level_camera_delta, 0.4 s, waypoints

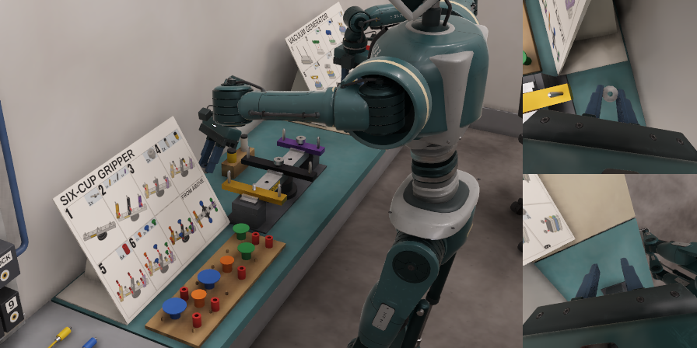R 260 855 1948, 1 100 0, 79 0 -61, 39. L -144 925 1627, -38 88 -28, -59 0 81, 24. Base. Camera 1027, 0 50 86, 100 0 0

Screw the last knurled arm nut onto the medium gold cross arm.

R500500499500500499500 L568458481499411500476 B499500500
